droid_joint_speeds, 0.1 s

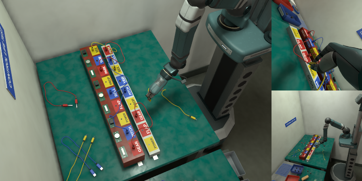R joints -13 53 127 -53 -16, 547 121 120, 33 -9 -94, 86 43 26, 2, tips 15 32 124, 16 53 126, 6 45 63. Torso joints 783. Base. Camera 879 729 1226, -21 -51 -83, -92 38 0

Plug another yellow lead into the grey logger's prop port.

[0.11, 0.12, -0.46, 0.43, -0.78, 1.00, 0.000, 0.000, 0.000, 0.000, 0.000, 0.000, 0.000, 0.000, 0.000, 0.000, 0.000, 0.000, 0.00]
